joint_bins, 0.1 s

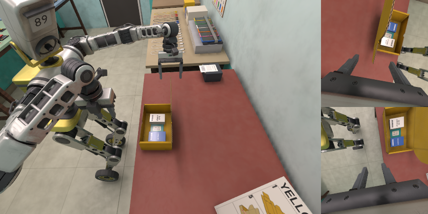R joints 127 63 -94 117 -59 104 -35, 333 -241 294, -1 8 -100, 100 7 0, 40. L joints 97 11 -75 49 -81 94 -49, 574 38 240, 0 -34 -94, -100 0 0, 87. Torso joints 382. Base. Camera 573 -571 731, -7 64 -77, 100 3 -7

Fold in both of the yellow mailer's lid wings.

124 124 123 112 124 125 116 93 128 128 128 128 128 128 128 110 129 128 128 128
